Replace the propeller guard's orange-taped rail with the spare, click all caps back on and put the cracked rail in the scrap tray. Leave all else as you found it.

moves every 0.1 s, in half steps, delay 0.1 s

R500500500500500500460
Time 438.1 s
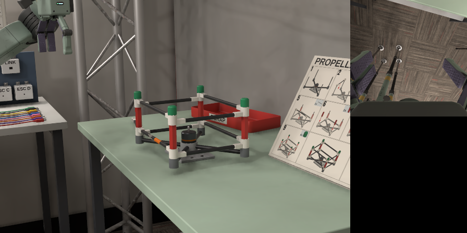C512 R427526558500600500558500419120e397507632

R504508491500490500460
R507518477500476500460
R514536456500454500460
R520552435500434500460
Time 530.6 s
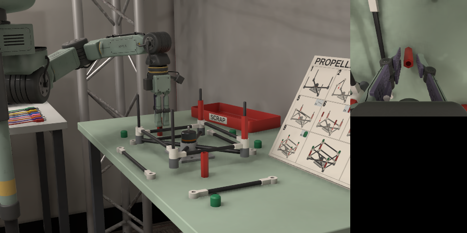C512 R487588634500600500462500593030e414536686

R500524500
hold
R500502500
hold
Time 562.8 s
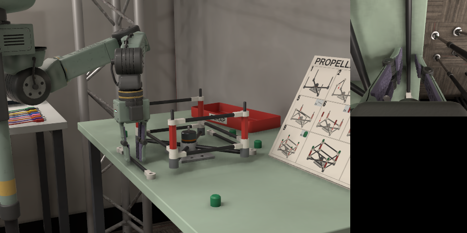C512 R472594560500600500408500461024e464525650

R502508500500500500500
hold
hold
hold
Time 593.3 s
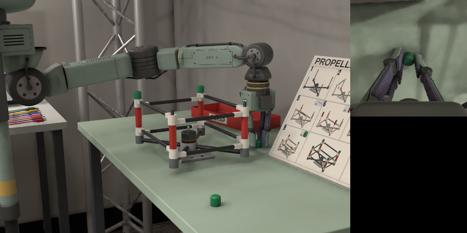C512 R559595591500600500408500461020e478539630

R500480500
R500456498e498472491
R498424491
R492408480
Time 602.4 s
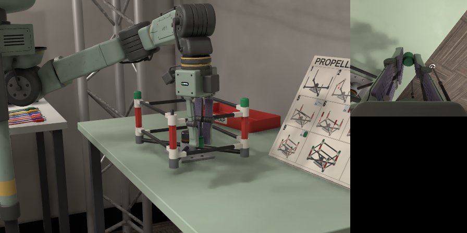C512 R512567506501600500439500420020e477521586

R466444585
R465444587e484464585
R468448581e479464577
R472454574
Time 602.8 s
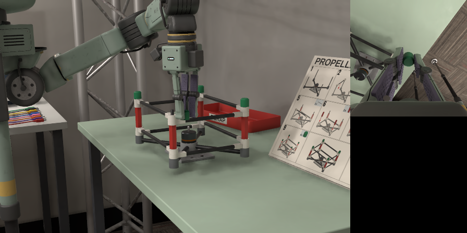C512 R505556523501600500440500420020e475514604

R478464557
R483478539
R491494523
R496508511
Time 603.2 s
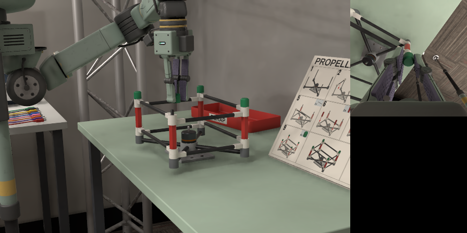C512 R501549534500600500439500420020e472510616

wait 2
R500500500
hold
R500502500
R493506505
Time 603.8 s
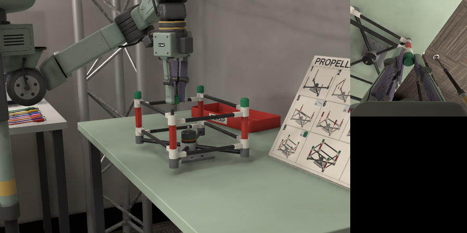C512 R500550535500600500439500420020e472510618

R488514510
R490520508
R497524503e500504510
R500524500
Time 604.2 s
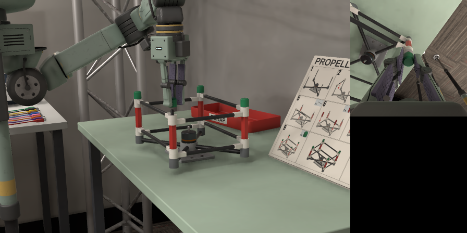C512 R499553536500600500440500420020e472511620

R500522500
R500520500
R500516500
hold
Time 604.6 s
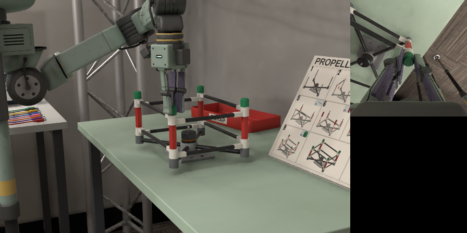C512 R499557536500600500439500420020e472513621

R500514500
hold
hold
R500506500
R500498500
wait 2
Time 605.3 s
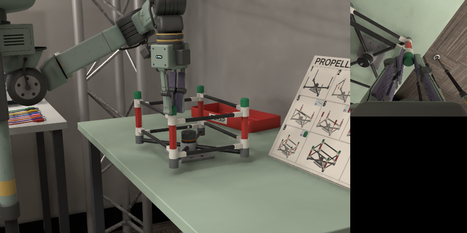C512 R499557536500600500439500420020e472513621

R500496500
hold
R500496500500500500512
hold
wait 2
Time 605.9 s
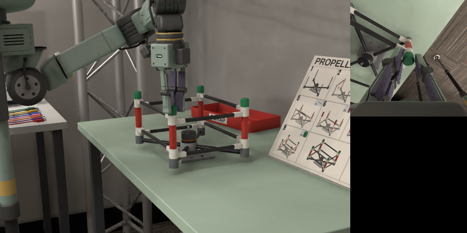C512 R499557536500600500440500420028e472513621

hold
hold
R500490500500500500528
R500472500
R491462504
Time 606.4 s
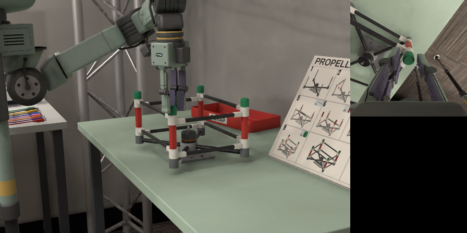C512 R499555536500600500439500420035e472512621

R477466513
R455478527e493506531
R432488543e489512551
R417494552
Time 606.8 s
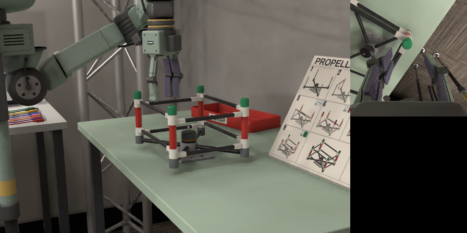C512 R492549540500600500439500420060e470511623

R411494555
R423496545
R444498533
R470500518
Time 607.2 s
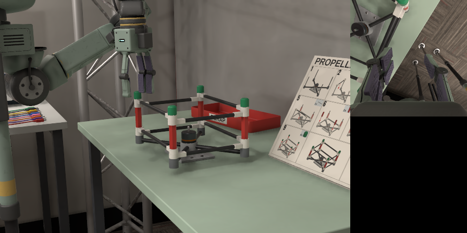C512 R476548550501600500440500420060e466511636

R486502509
hold
R500500500
hold
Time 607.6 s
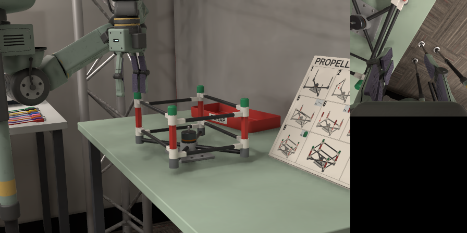C512 R473548552500600500439500420060e465512638

hold
hold
hold
hold
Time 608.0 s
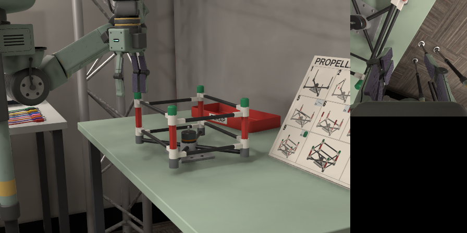C512 R473548552500600500439500420060e465512638

hold
hold
hold
hold
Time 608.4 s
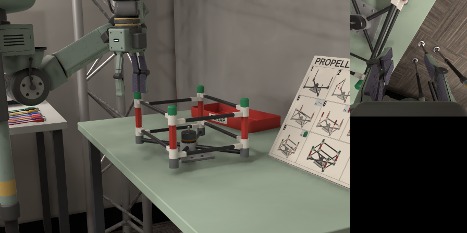C512 R473548552500600500439500420060e465512638

done
